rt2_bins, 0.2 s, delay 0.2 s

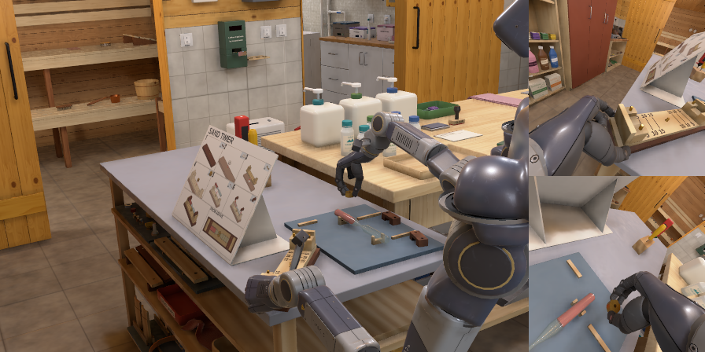R 611 -594 891, 0 0 -100, 97 -23 0, 18, tips 15 31 124, 24 64 126, 6 64 125, -10 42 56, -22 41 51. L 572 -72 827, 16 -75 -64, -98 -20 0, 35, tips 15 -12 124, 15 -79 125, 6 -45 63, -10 -43 56, -22 -42 51. Base. Camera -52 979 1494, 49 -82 -31, -86 -50 -5

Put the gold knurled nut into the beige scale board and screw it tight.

0 118 156 150 129 128 152 248 128 128 128 128 128 128 128 128 128 128 128 128 128 128 128 128 128 128 128 128 128 203 128 128 128 128 128 128 128 128 128 128 128 128 128 128 128 128 128 128
